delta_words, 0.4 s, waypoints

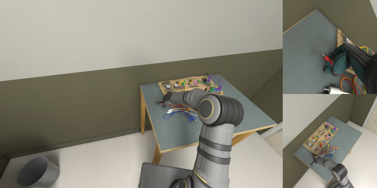R 164 657 537, 0 100 0, 11 0 99, 4, tips 15 26 90, 15 48 91, 6 37 63. Base. Camera 654, 0 71 70, 100 0 0

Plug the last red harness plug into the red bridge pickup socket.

R right 0 close 4t501510495i502490495m500500495 B500500500
